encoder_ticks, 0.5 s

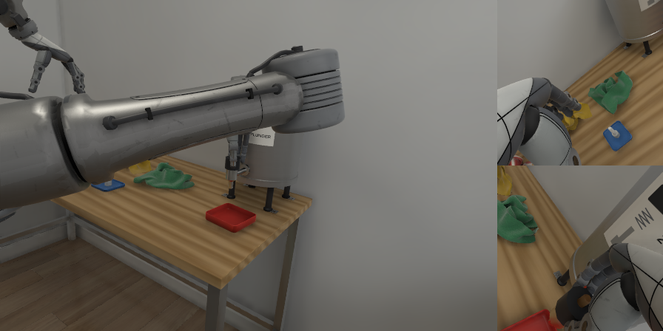R joints 97 54 -87 80 -81 48 -168, 713 -81 982, 0 1 -100, 82 57 1, 37, tips 14 24 134, 25 78 136, 6 77 135, -11 70 132. L joints 39 101 2 118 -82 89 -141, 436 356 1133, 0 0 -100, -100 0 0, 104, tips 9 10 133, 25 -112 135, 6 -113 135, -11 -113 131. Torso joints 605. Camera 39 -595 1226, 79 54 -29, 58 -81 10
3148,2657,1053,2956,1130,2598,139,37,14,24,134,25,78,136,6,77,135,-11,70,132,2493,3193,2073,3393,1111,3063,444,104,9,10,133,25,-112,135,6,-113,135,-11,-113,131,605

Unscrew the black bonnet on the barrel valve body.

3239,2630,967,2994,997,2648,513,47,13,18,134,25,84,136,6,84,136,-11,78,132,2493,3193,2074,3392,1112,3064,443,104,9,10,133,25,-112,135,6,-113,135,-11,-113,131,604
